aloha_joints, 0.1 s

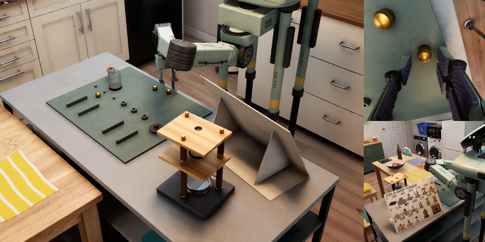R joints -5 109 86 140 72 89 -12, 375 -240 846, 11 18 -98, -85 52 0, 38. Torso joints 614. Base. Camera 1573 860 1828, -62 -53 -58, -65 76 -1
[-0.094, 1.909, 1.505, 2.440, 1.254, 1.561, -0.206, 0.31, 0.614, 0.000, 0.000, 0.000]

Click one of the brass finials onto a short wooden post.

[-0.087, 1.901, 1.534, 2.444, 1.280, 1.549, -0.214, 0.26, 0.614, 0.000, 0.000, 0.000]
